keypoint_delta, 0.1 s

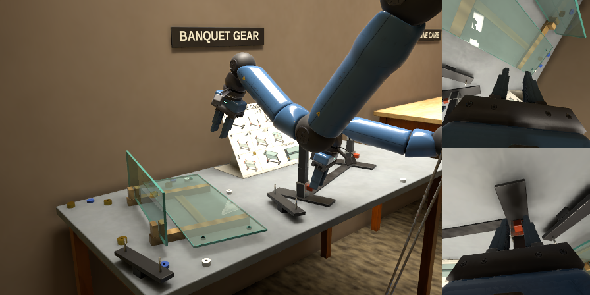R 316 469 1283, -22 96 17, -60 0 -80, 29. L -11 266 1227, -32 91 26, -70 -41 58, 30. Base. Camera 532, -1 25 97, 100 2 0

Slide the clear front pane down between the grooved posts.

R501499500499501499499501499 L465506486502501501511500513 B500500500
